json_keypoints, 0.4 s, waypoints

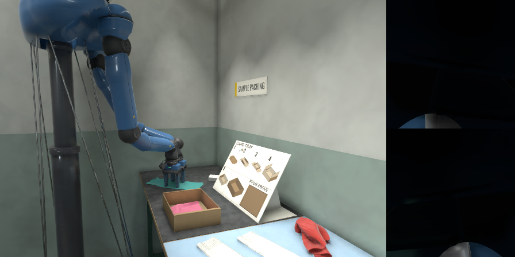R 399 -61 14, 1 1 -100, 62 -78 0, 59. L 469 -4 15, 0 -1 -100, -62 79 0, 56. Base. Camera -177 -1208 462, 53 84 -10, 85 -53 -1
{"right": {"points": [397.9, -62.0, 134.1, 374.3, -30.0, 14.1, 423.9, -92.0, 14.1]}, "left": {"points": [469.4, -3.7, 134.7, 445.9, 25.5, 14.5, 493.1, -34.3, 14.9]}, "base": [0.0, 0.0, 0.000]}

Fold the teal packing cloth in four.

{"right": {"points": [400.6, -60.2, 132.9, 377.9, -32.5, 12.8, 423.2, -88.2, 12.9]}, "left": {"points": [467.9, -4.2, 132.6, 444.9, 25.0, 12.5, 492.0, -34.1, 12.8]}, "base": [0.0, 0.0, 0.001]}
